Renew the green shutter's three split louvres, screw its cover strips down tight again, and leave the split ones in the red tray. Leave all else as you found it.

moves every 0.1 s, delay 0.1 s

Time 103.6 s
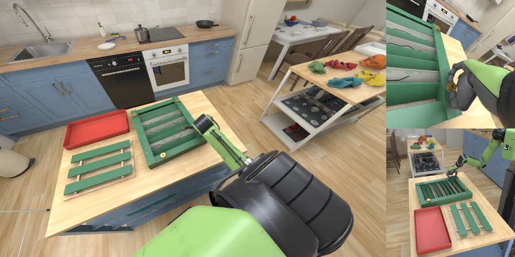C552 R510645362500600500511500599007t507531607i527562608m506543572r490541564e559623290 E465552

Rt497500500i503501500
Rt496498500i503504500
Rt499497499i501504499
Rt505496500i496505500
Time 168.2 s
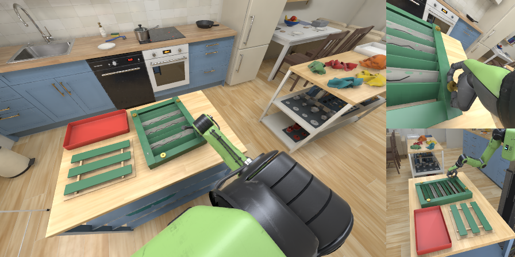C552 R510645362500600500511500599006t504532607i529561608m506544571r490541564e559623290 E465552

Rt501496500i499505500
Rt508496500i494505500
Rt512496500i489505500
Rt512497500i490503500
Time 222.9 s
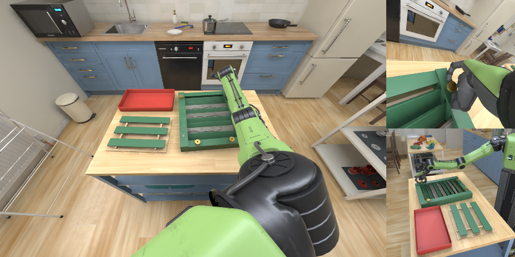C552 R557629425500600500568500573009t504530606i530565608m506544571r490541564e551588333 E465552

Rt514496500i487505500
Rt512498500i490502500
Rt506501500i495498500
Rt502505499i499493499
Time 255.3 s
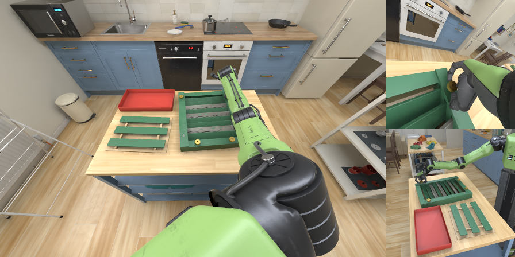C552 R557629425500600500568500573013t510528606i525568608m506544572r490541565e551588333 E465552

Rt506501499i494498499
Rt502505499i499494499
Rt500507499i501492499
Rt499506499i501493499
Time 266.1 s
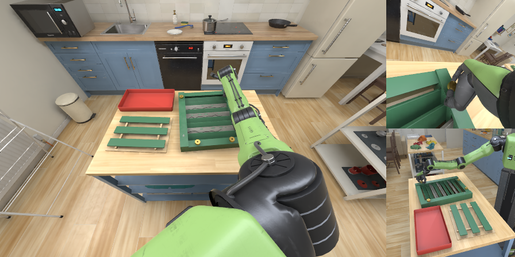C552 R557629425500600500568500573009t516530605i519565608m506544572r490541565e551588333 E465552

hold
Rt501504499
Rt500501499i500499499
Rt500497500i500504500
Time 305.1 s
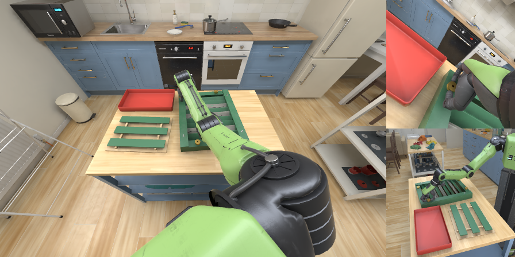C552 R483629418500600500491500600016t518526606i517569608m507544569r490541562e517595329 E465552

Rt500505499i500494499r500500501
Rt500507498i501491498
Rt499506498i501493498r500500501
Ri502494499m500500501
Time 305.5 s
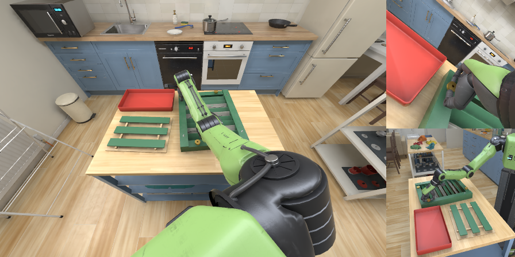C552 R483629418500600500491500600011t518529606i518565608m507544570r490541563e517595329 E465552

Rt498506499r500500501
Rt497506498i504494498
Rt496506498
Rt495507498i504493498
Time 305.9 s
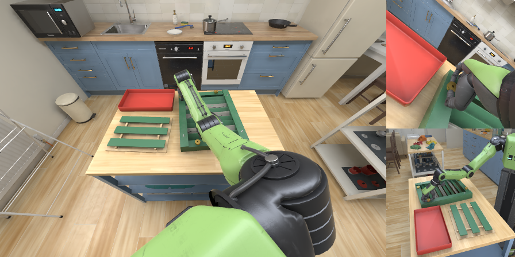C552 R483629418500600500491500600009t514530606i522564608m507544571r490541564e517595329 E465552

Ri503493498
Rt497508498i503493498
Rt498508498i502493498
Rt497502500i503498500
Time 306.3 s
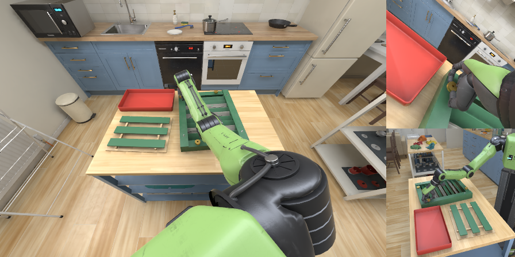C552 R483629418500600500491500600005t508532606i528561608m507544571r490541564e517596329 E465552

Rt496499500i503502500
Rt496497500i503504500
Rt499497500i500504500
Rt505497500i495505500
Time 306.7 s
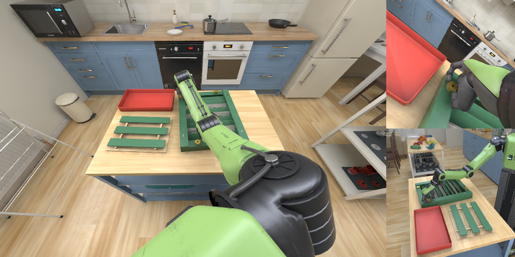C552 R483629418500600500491500600009t504530606i531564608m507544571r490541564e517595329 E465552

Rt511497500i491505500
Rt512497500i489504500
Rt509499499i492501499
Rt504502499i496496499
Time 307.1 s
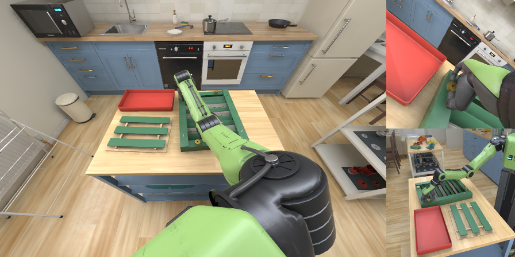C552 R483629418500600500491500600015t516527606i519569608m507544571r490541564e517595329 E465552

Rt501506499i499492499
Rt500507499i500492499
Rt499506499i501494498
Ri502494498
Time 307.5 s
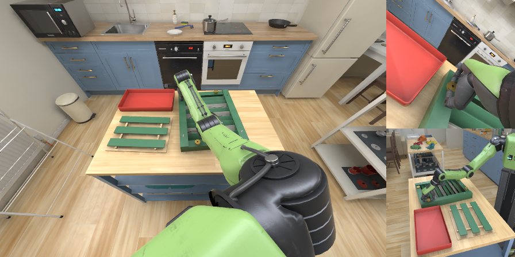C552 R483628418500600500491500600010t517529606i517565608m507544571r490541564e517595329 E465552

Rt497506498i503494498
Rt496506498i504493498
Rt496507498i505493498
Rt496507498i504493498
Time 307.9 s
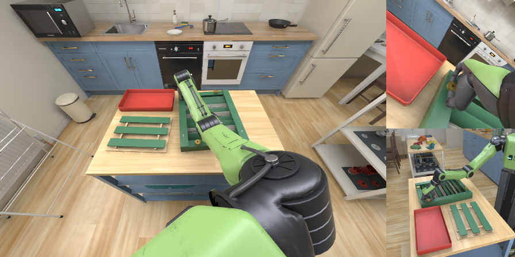C552 R483628418500600500491500600009t512530606i523564608m507544571r490541564e517595329 E465552

Rt497508498i503493497
Rt498508498i502493497
Rt499508498i500493498
Rt497500500i503500500
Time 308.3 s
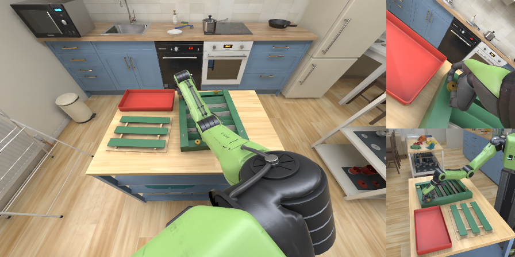C552 R483629418500600500491500600004t507533606i528560608m507544571r490541564e517596329 E465552

Rt496497500i503504500
hold
Rt503497500i498505500
Rt509496500i492505500
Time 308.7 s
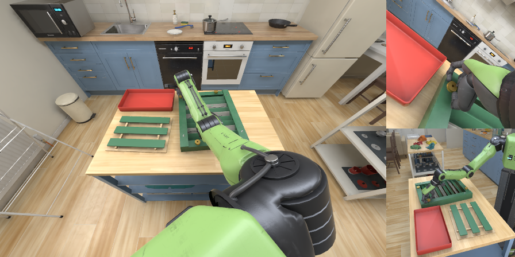C552 R483629418500600500491500600009t504530606i531564608m507544571r490541564e517595329 E465552

Rt512496500i488505500
Rt510498500i490502500
Rt506501499i495498499
Rt503505499i499494499
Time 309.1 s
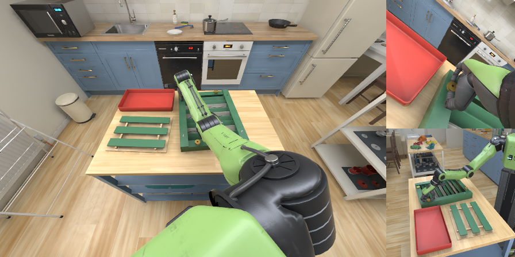C552 R483629418500600500491500600014t517527606i518568608m507544571r490541564e517595329 E465552

Rt501507499i500492499
Rt499506499i500493499
Ri501494499
Rt498506498i503494498
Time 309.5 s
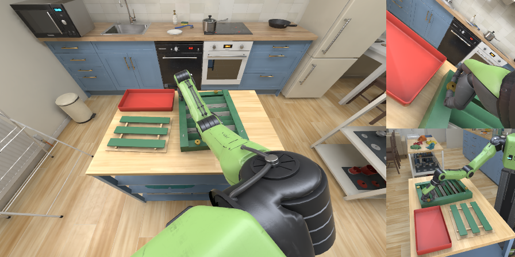C552 R483628418500600500491500600010t517529606i518565608m507544571r490541564e517595329 E465552

Rt497506498i504494498
Rt496506498i504493498
Rt496507498i504493498
Rt496507498
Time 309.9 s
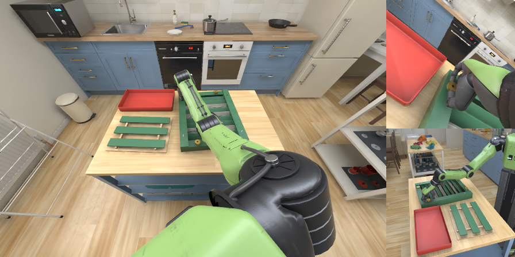C552 R483628418500600500491500600009t512530606i524563608m507544571r490541564e517595329 E465552

Rt497508498i502493498
Rt498508498i501493498
Rt497502500i503499500
Rt496499500i504502500
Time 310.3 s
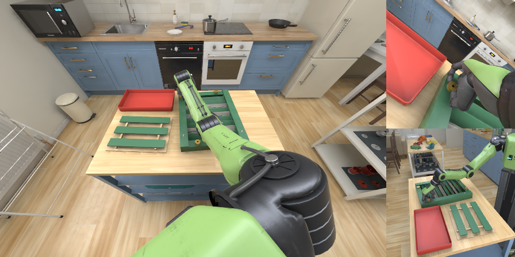C552 R483628418500600500491500600005t506533606i528560608m507544571r490541564e517596329 E465552

Rt496497500i503504500
Rt500497500i500504500
Rt506496500i494505500
Rt512496500i490505500
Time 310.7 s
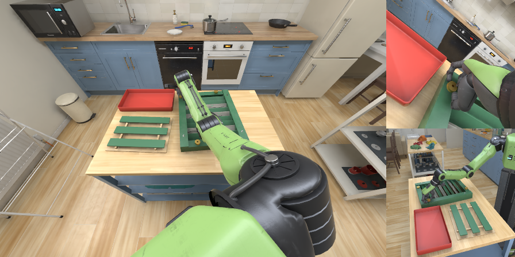C552 R483629418500600500491500600011t506530606i529565608m507544571r490541564e517595329 E465552

Rt512497500i489504500
Rt508500499i493500499
Rt504503499i497495499
Rt501506498i499492498
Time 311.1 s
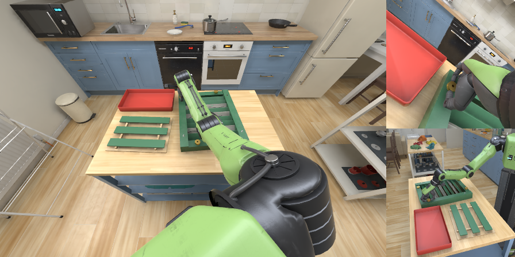C552 R483629418500600500491500600013t518528606i518567608m507544571r490541564e517595329 E465552

Rt499507499i500492499
Ri501494499
Rt498506499i503494498
Rt497506498
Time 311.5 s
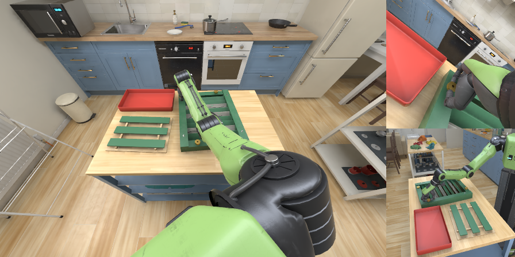C552 R483628418500600500491500600010t517530606i518565609m507544571r490541564e517595329 E465552

Rt496506498i504493497
Rt496507498i504493498
Rt496507498i504493498
Rt497508498i503493498
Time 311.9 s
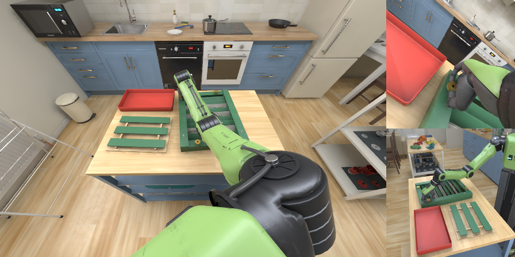C552 R483628418500600500491500600008t510531606i525563608m507544571r490541564e517596329 E465552

Rt498508498i501493498
Rt497502500i502498500
Rt497499500i503501500
Rt496497500i503503500
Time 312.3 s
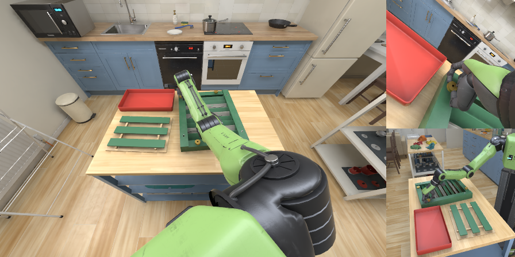C552 R483628418500600500491500600005t506532606i529561608m507544571r490541564e517596329 E465552

Rt499497500i502504500
Rt504497500i497505500
Rt510497500i491505500
Rt512497500i488504500
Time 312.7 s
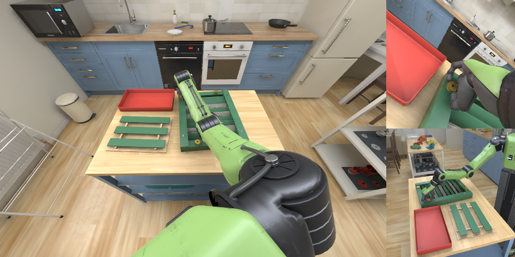C552 R483629418500600500491500600012t509529606i527567608m507544571r490541564e517595329 E465552

Rt509499499i491501499
Rt505502499i495497499
Rt502505499i499493499
Rt501507499i501492499
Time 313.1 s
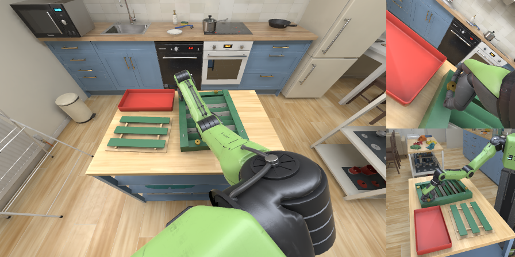C552 R483629418500600500491500600012t518529606i518566608m507544571r490541564e517595329 E465552

Rt499506499
Ri502494498
Rt497506498i502494497
Rt496506498i503494497
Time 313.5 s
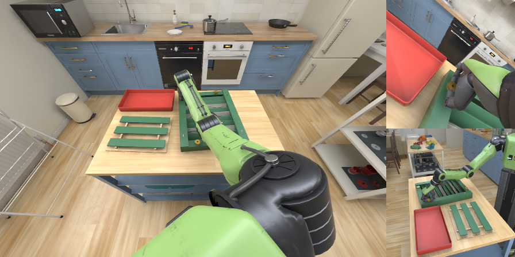C552 R483628418500600500491500600010t516530606i519565608m507544571r490541564e517595329 E465552

Rt496507498i504493498
Rt496507498i504493498
Rt497507498i504493498
Rt498508498i502493498
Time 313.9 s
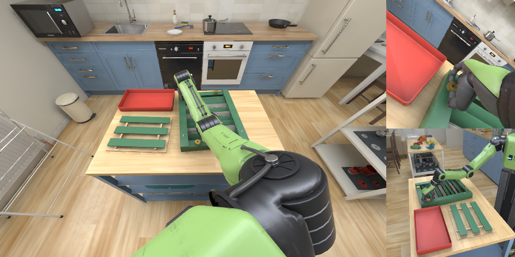C552 R483629418500600500491500600007t509532606i526562608m507544571r490541564e517596329 E465552

Ri501493498
Rt497501500i502500500
Rt496498500i503503500
Rt497497500i503504500
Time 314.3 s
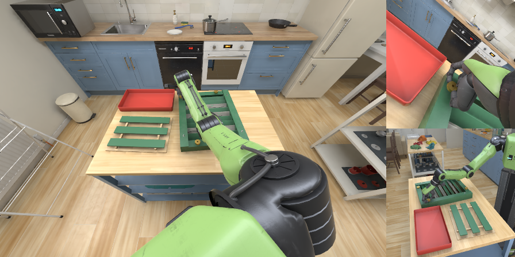C552 R483629418500600500491500600006t505532606i530561608m507544571r490541564e517596329 E465552

Rt501497500i499505500
Rt507496500i493505500
Rt512496500i489505500
Rt512497500i490503500
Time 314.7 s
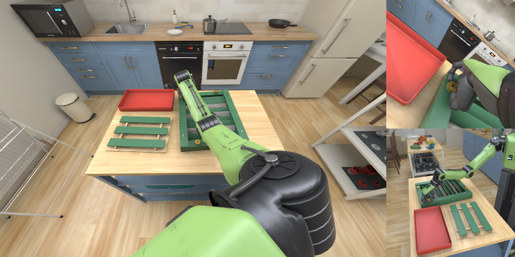C552 R483629418500600500491500600014t511528606i524568608m507544571r490541564e517595329 E465552

Rt507501499i494499499
Rt503504499i498494499
Rt501507499i500491499
Rt499506499i500492499
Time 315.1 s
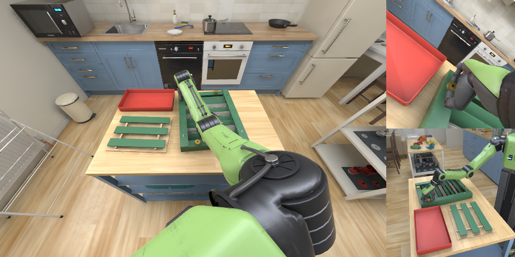C552 R483629418500600500491500600011t518529606i518565608m507544571r490541564e517595329 E465552

Ri501494498
Rt497506498i502494497
Rt497506498i504494497
Rt496507498i504494498
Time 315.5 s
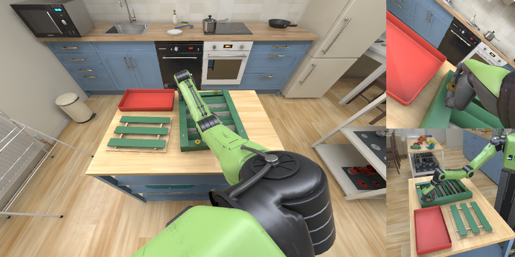C552 R483628418500600500491500600010t515530606i520564608m507544571r490541564e517595329 E465552

Rt496507498i504493498
Rt496507498i503493498
Rt497508499i502493498
Ri501493498
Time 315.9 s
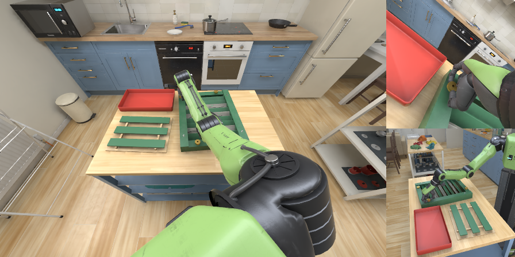C552 R483629418500600500491500600006t508532606i526562608m507544571r490541564e517596329 E465552

Rt497502500i503499500
Rt497499500i504501500
Rt496497500i503503500
Rt499497500i500504500
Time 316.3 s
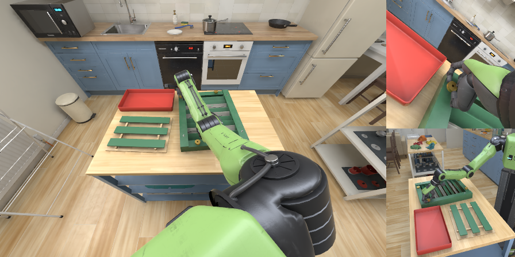C552 R483629418500600500491500600007t504532606i531562608m507544571r490541564e517596329 E465552

Rt505496500i495505500
Rt511496500i491505500
Rt512497500i489504500
Rt509500499i492501499
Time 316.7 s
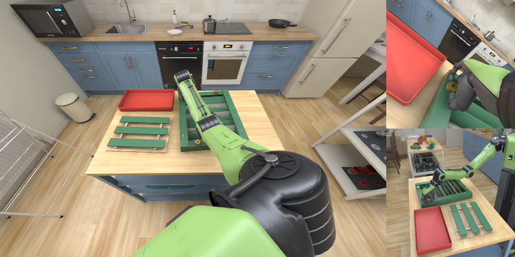C552 R483629418500600500491500600015t514527606i522568608m507544571r490541564e517595329 E465552

Rt504503499i496496499
Rt501506499i499493499
Rt500507499i500492499
Rt499506499i501493499
